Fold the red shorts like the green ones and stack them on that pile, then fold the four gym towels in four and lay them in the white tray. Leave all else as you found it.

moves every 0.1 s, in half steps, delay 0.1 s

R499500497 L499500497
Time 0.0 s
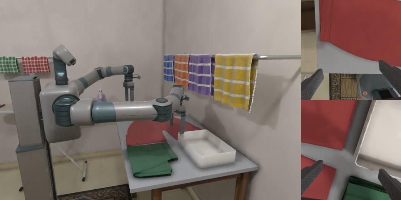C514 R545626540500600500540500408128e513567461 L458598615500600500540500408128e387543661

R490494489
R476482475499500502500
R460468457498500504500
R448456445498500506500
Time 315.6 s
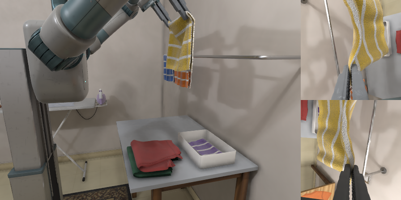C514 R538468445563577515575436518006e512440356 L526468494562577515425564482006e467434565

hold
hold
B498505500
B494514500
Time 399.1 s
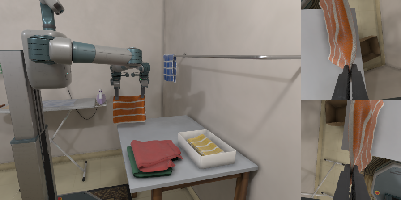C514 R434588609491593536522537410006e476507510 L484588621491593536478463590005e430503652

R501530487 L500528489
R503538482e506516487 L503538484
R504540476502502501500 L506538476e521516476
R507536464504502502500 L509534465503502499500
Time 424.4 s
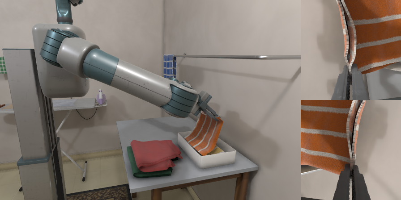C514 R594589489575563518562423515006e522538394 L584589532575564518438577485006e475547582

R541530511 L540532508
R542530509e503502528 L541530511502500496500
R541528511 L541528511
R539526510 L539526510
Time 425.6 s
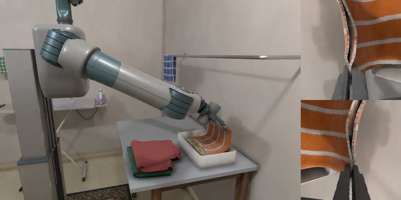C514 R607604492574565518563424515006e522543404 L597604535574565518437576485006e478551573

R498502499499500502500
R498500499
R498500499
hold
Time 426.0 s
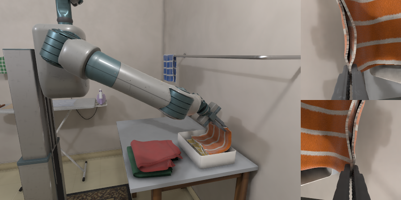C514 R607605492573566518564425515006e522543405 L597605535573566517436576484006e478551573

hold
R493492497 L494490498
R487482494501500498500 L488482497
R483472495 L483472495
R478468495 L480468496501500498500
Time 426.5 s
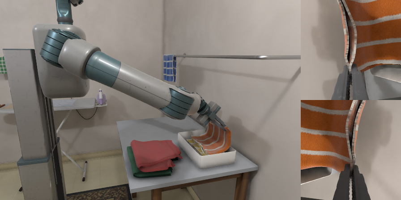C514 R606603491574565518564424515006e522543404 L596604535573566517436576484006e478551574

R476466494499500497500 L477464492
R475464492 L475464493
R472462490e506478481 L472462490e502480516
R467460490e507476479 L469460491
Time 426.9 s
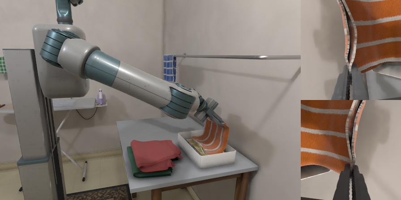C514 R602597491574565518563424515006e522541400 L592598533574565518437576485006e477550577

R464458489e507474479 L465456491502500501500
R461456490499500502500 L461456490501500503500
R458454491498500504500 L459454489
R456456490 L456456490498500504500
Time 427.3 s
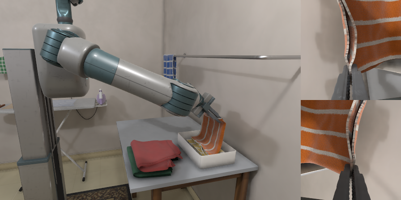C514 R597590489574565518563424515006e523538396 L586590532574565518437576485006e477547580

R453466488498500504500 L453464488498500504500
R451474488498500504500 L449472487498500504500
R447482486500500504500 L445484487500500504500
R444488484500500504500 L443490486500498504500
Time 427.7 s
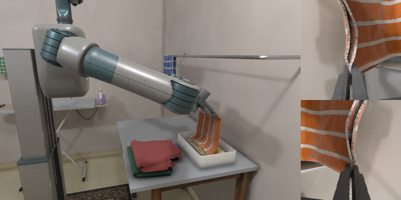C514 R589584487573567517565425516006e523535393 L578584530572567517435574485006e476545584

R439494485500500504500 L439494485499498506500
R437496484498500506500 L437496484
R437498484 L439498485498500504500
R437502484498500504500 L439502485498500504500
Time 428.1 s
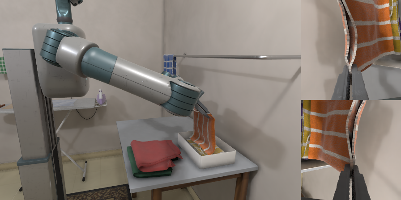C514 R579583485571568517566427516006e522535389 L568583528571569517433573484006e474546586

R439506485498500504500e498498488 L441504486498500504500
R441506486 L441506486
R447506486 L446506488500500504500
R453504488498500504500 L453504488
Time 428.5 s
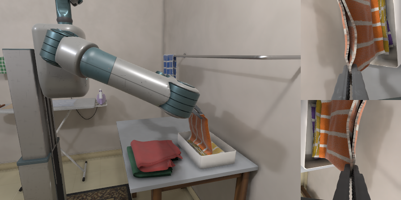C514 R569583482570570517568428517006e522536386 L559583525569570517432571484006e471548587

R463498491 L463498491e500494504
R471488492 L471490492
R478478495 L478480495
R484474497 L482474497
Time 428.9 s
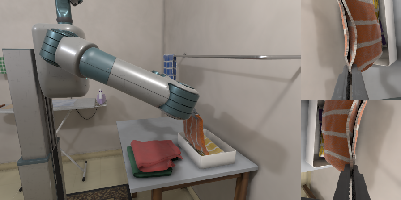C514 R563583481569571517568429517006e521536385 L553583524569571517431571484006e470549588

R490478498 L490478498
hold
hold
hold
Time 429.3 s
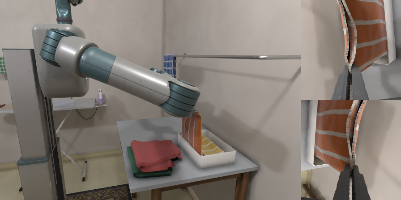C514 R561579480569571517569429517006e522535385 L551579523568571517431571484006e471547588

hold
hold
R499490502 L499488502
R501478503 L501478503
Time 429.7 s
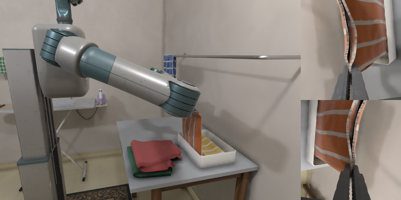C514 R562579480569571517569429517006e522535385 L551579524568571517431571484006e471547588

R507470505 L507470503498500499500
R513470506 L513470506
R521476507 L519476506
R527484507 L527484509
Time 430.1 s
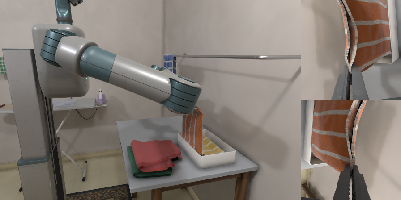C514 R563574481569571517569429517006e523532386 L553574524569571516431571483006e472545589

R534492508 L534492508
R537494509 L537496509
R537496509 L537498509
R534498508 L534498508
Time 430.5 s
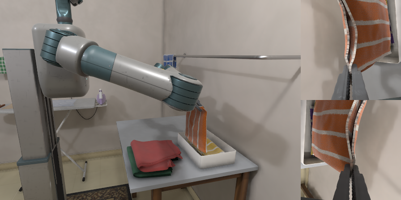C514 R569572483569571516569429517006e524530387 L559572526569571517431571483006e474543588

R522500505 L522498505
R510500502
hold
R497500501
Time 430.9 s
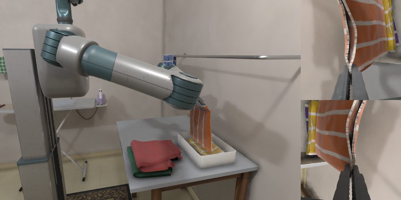C514 R574572483569571517569429517006e524530388 L563572526569571516431571483006e475542587

hold
hold
hold
R492510499500504500500 L498510499500502500500
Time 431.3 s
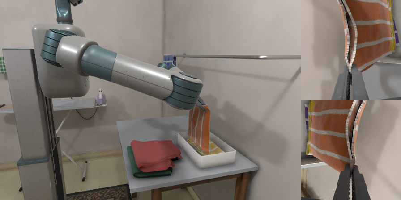C514 R573572484569571517569429517006e524530388 L563572527569571516431571483006e475542587

R486516496502506501500 L498518499500504500500
R483524495502508501500 L500526500500508500500
R486526496500508500500 L500528500500508500500
R492530499500508500500 L502530501500508500500
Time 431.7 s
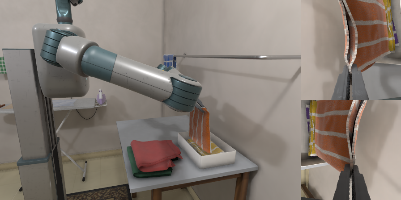C514 R572575483569571515569429514006e524532388 L563575527569571515431571485006e474543588

R498532499500508500500 L506530501500508500500
R511532500e500508511 L514530504
R523526503e502502510 L520528504
R532522507501500498500e503498508 L527522507501500498500
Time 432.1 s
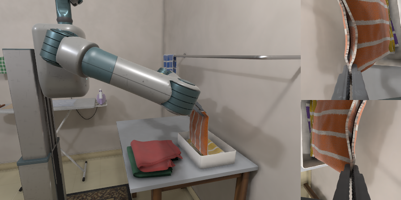C514 R572580483570571512570429512006e523535390 L565580527570571512430571488006e472545589

R537516509502498496500 L534516508502498496500
R541512511502498494500 L539512510501498494500
R543512512501496494500 L541512511501498494500
R543514512501496494500 L541514511501498494500
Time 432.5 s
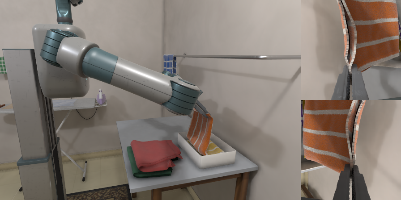C514 R579583485571569513568428512006e523535391 L571583528571569513432572488006e473546588

R543516512501496494500 L541516511501496494500
R544516510502498494500 L541518511502496494500
R544518510502498494500 L539520510502496494500e512500481
R540522508502496494500 L535524509503496493500e512502481
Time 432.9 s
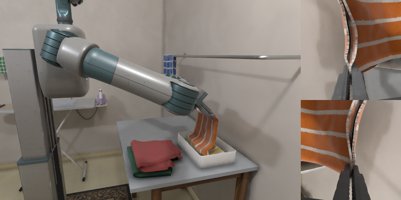C514 R587586487573567514566426513006e523536393 L579586530573567515434574486006e474547585

R537528509502496494500 L529530508501496492500
R533532510501494494500 L527534507501496494500
R531532509501494494500 L525536508501496494500
R529534508 L524536506502496496500
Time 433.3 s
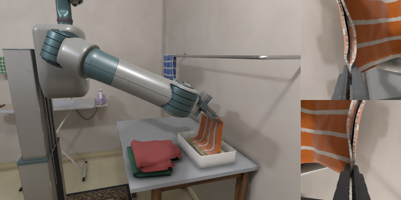C514 R594590488574565517563424514006e523538395 L585591532575564517437577485006e475548582

R525534507502498496500 L522536505
R524536506 L522534505
R520536504 L519534506
R517534505 L515532504
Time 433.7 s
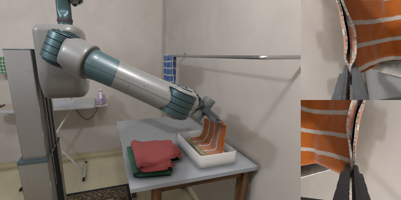C514 R598595489575563518562423515006e522541397 L589596533575563519439577485006e476551578

R515532504500500500500 L514530504
R515530504499500502500e502500520 L513530506499500502500
R514530504498500504500 L511528505498500504500
R511526505 L509526504498500504500
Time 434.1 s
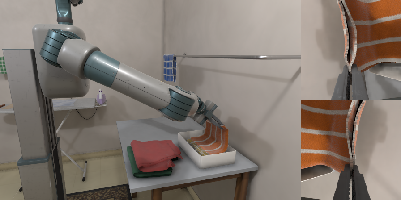C514 R602602490575564518562423515006e521543400 L592602533575564518438577485006e476552576

R507522503500500504500 L508522501498500504500
R504516502 L504514500
hold
hold
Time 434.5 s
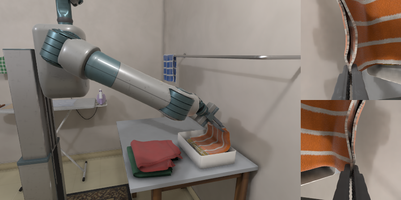C514 R604605491573566518564425515006e521543402 L594605534573565518436576484006e477553574

hold
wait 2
R500508500497500501500 L499508502499500502500
R503516499497500503500 L500518500500500504500
R503524499498500506500 L500526500499500506500
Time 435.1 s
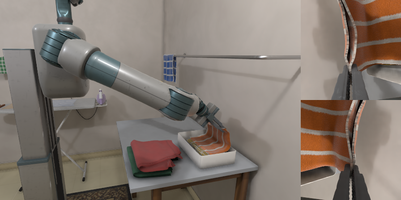C514 R604606491573566518564425515006e521543402 L594606534573566518436575484006e477553574

R500530500497500507500 L500532500499500508500
R496536498497500507500 L496534498498500510500
R492538499496500509500 L494538499497500512500
R488540497497500512500 L488540497497500512500
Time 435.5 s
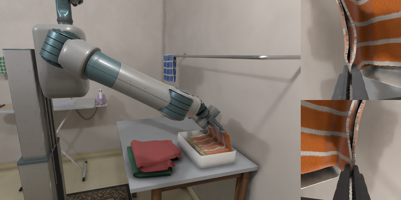C514 R605611491570569516567428517006e521544405 L594611534570570517432572484006e478553572

R484540497497500512500 L484540497497500512500
R476540494497500512500 L476540494495500511500
R470538494498500510500 L470538494496500509500
R467536490498500510500 L466536492498500510500
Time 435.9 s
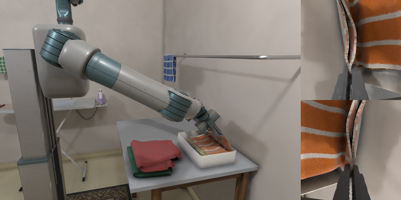C514 R602617490566574515571432517006e521546406 L592617533565574516428567483006e478554570

R465534491 L465534491499500508500
R465532491498500506500 L465534491e493506501
R465532491 L465534491498500504500
R467530490498500504500 L466530492
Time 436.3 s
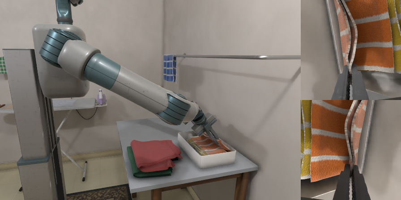C514 R596624489562577515575436518006e519548405 L586624532562577515425564482006e476557570

R467530490 L466528492
R467528490 L466526492
R466526492500500500500e494510489 L467526490
R471520492501500498500e496508489 L469522491
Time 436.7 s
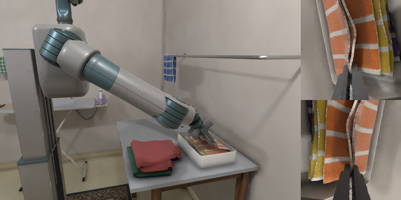C514 R591629487561578514575437518006e517551403 L580629531561578515425563482006e473559572

R472518494 L473520493501500498500
R475516493 L475516493
R476514494501500498500 L478512495
R485510496 L484508497
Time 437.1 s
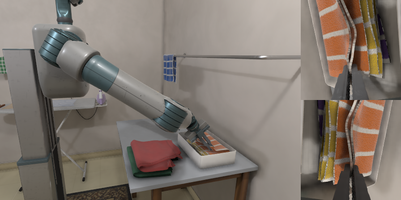C514 R587632486562577515575436518006e516553401 L576632529562577515425564482006e470562573

hold
hold
hold
hold
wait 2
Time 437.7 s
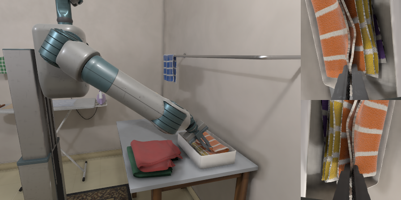C514 R585632486563576515574436518006e515554400 L575632529562577515425564482006e469563573

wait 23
R498498499500500500510 L500500500500500500510
R500496500500500500512 L502498501500500500512
R504494502 L506494502
R506494502500500500508 L506492502501500498508
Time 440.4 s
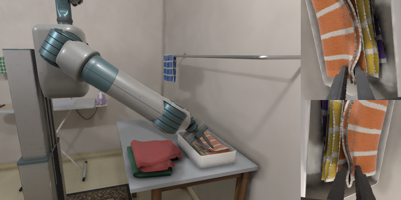C514 R586632486563576515574436518018e515554400 L575632529562577515425564482018e469563573

R506494502 L506494502
R502494501500500500503 L502494501501500498503
R496486498 L496486498500500500500
R486478496500500500503 L488478497500500500503
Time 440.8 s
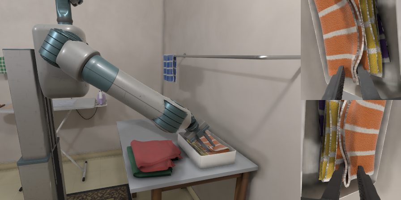C514 R587631486563577515574436518029e516554400 L576631530563576515426564482029e470563573

R481470494 L482470497
R474466495 L476466494
R472460494 L473460493
R470458494500500500505 L471456492500500500506
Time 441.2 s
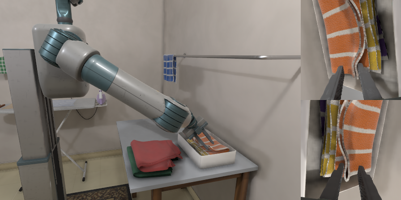C514 R584626486563577515574436518032e516552398 L573626529563576515426564482032e469562575

R467454490499500502500 L466454492
R465452491499500502504 L465452491499500502503
R463448491498500504500e512468481 L463450491498500504500
R461448490498500506503 L461448490499500506503
